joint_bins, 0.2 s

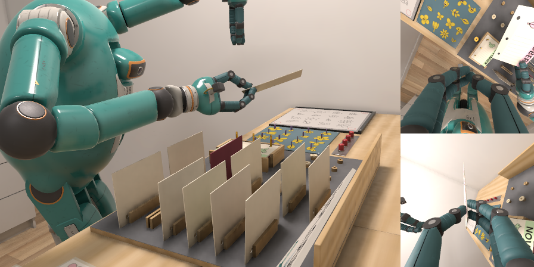R joints 10 66 -26 136 145 30 63, 462 -206 222, 91 41 2, 20 -40 -90, 0, tips 0 -8 144, 12 6 146, -12 5 146. L joints 113 31 -66 74 -77 104 -21, 468 -18 337, 1 0 -100, -1 -100 0, 0, tips 0 5 145, 12 -3 146, -12 -3 146. Torso joints 479. Base. Camera 312 -1148 375, 3 96 -26, 100 -4 -5

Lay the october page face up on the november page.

141 84 102 131 131 180 110 0 128 128 128 128 128 128 128 128 128 128 128 128 128 128 128 128 0 128 128 128 128 128 128 128 128 128 128 128 128 128
